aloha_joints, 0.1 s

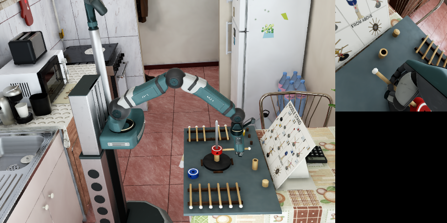R joints 2 54 76 49 84, 663 14 91, -4 60 -80, 5 -80 -60, 0, tips 17 37 105, 19 54 108, 6 44 63. Torso joints 637. Base. Camera 531 -1474 1192, -13 86 -50, 99 11 -8
[0.035, 0.949, 1.335, 0.857, 1.472, 0.00, 0.017, 0.037, 0.105, 0.019, 0.054, 0.108, 0.006, 0.044, 0.063, 0.637, 0.000, 0.000, 0.000]

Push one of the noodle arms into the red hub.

[0.033, 0.970, 1.290, 0.879, 1.471, 0.00, 0.021, 0.058, 0.092, 0.024, 0.035, 0.093, 0.006, 0.044, 0.063, 0.637, 0.000, 0.000, 0.000]
